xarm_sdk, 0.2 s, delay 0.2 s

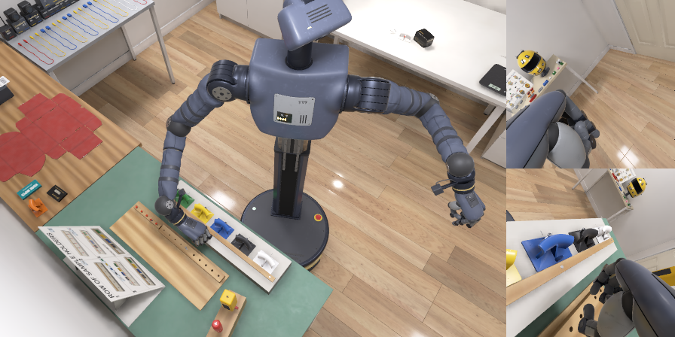R 405 -311 97, 25 3 -97, 8 100 5, 6, tips 18 32 106, 18 63 108, 6 43 74, -10 40 66, -21 39 59. L 301 566 343, 1 0 -100, -75 -67 0, 0, tips 21 -44 80, 18 -47 124, 6 -44 74, -10 -40 66, -22 -38 60. Base. Camera 897 37 1444, -53 -12 -84, -17 98 -3
right.set_servo_cartesian([404.8, -311.0, 96.7, 177.2, 14.1, 174.7])
right.set_gripper_position(56)
right.move_thumb(17.7, 31.5, 106.1)
right.move_index(18.0, 62.5, 107.6)
right.move_middle(6.4, 43.2, 73.7)
right.move_ring(-9.5, 40.2, 65.9)
right.move_little(-20.9, 39.1, 59.2)
left.set_servo_cartesian([301.1, 565.8, 343.3, -179.8, -0.2, -48.3])
left.set_gripper_position(0)
left.move_thumb(20.8, -44.1, 80.3)
left.move_index(17.6, -46.8, 124.2)
left.move_middle(6.1, -43.6, 74.5)
left.move_ring(-9.5, -40.4, 66.3)
left.move_little(-22.4, -38.5, 59.8)
base.move(0.0, 0.0, 0.0)

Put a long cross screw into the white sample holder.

right.set_servo_cartesian([427.7, -367.7, 57.3, 179.7, 12.0, 185.4])
right.move_thumb(17.7, 30.8, 106.1)
right.move_index(18.0, 63.1, 107.6)
right.move_middle(6.4, 43.2, 73.8)
right.move_ring(-9.5, 40.2, 66.1)
right.move_little(-20.7, 39.1, 59.3)
left.set_servo_cartesian([301.3, 565.6, 343.3, -179.8, -0.2, -48.3])
left.move_thumb(21.6, -44.4, 80.4)
left.move_index(16.9, -48.6, 125.2)
left.move_middle(6.0, -43.2, 74.0)
left.move_ring(-9.7, -39.8, 66.7)
left.move_little(-22.5, -38.9, 60.3)
